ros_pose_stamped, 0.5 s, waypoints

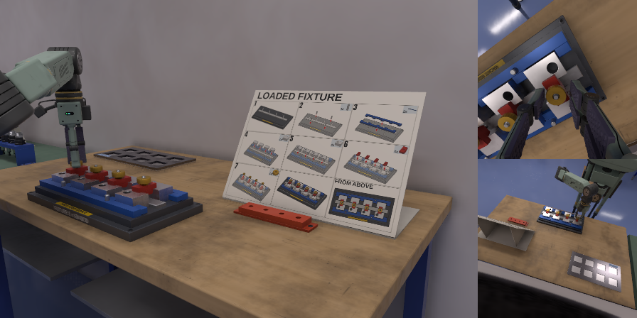R 518 -84 960, 0 0 -100, 48 88 0, 38. Base. Camera 95 -1037 1164, 72 66 -22, 67 -74 -2
pose: {position: {x: 0.5178, y: -0.0839, z: 0.9605}, orientation: {x: 0.245, y: 0.969, z: 0.001, w: 0.000}}
gripper: {position: 0.0381}
base: {forward: 0.0000, left: 0.0000, turn_left: 0.000}

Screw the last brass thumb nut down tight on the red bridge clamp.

pose: {position: {x: 0.5175, y: -0.0840, z: 0.9605}, orientation: {x: -0.279, y: 0.960, z: 0.001, w: 0.000}}
gripper: {position: 0.0002}
base: {forward: 0.0001, left: 0.0000, turn_left: 0.000}
